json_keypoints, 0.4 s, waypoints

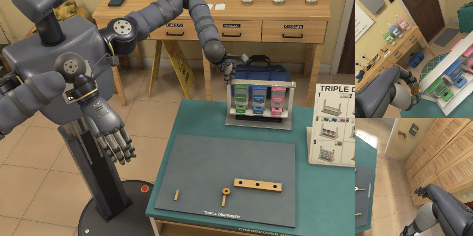R 484 -58 445, 0 0 -100, 100 0 0, 96, tips 15 -12 123, 21 106 124, 4 106 125, -13 107 122, -28 104 102. L 298 524 210, 0 0 -100, 45 -89 0, 18, tips 15 -31 124, 24 -62 125, 6 -65 125, -10 -40 61, -21 -40 55. Base. Camera 1115 -275 1123, -60 39 -70, 63 77 -12
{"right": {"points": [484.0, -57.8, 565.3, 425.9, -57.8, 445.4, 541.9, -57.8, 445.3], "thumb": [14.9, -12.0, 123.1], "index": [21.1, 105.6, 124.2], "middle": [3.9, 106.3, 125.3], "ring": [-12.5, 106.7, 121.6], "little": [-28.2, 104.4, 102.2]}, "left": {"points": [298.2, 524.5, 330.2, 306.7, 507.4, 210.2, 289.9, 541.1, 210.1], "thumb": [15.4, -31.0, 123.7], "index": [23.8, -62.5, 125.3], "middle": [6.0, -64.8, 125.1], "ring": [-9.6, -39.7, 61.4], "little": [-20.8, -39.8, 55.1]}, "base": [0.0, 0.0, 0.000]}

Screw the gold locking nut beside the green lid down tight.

{"right": {"points": [483.4, -58.6, 564.4, 425.3, -58.5, 444.4, 541.3, -58.6, 444.3]}, "left": {"points": [298.2, 524.1, 330.3, 297.2, 512.4, 210.4, 298.7, 535.3, 210.3], "thumb": [18.5, -63.3, 109.6], "index": [21.4, -44.6, 118.2], "middle": [5.1, -47.7, 118.0], "ring": [-9.5, -40.6, 56.9], "little": [-21.1, -40.5, 52.0]}, "base": [0.0, 0.1, 0.000]}
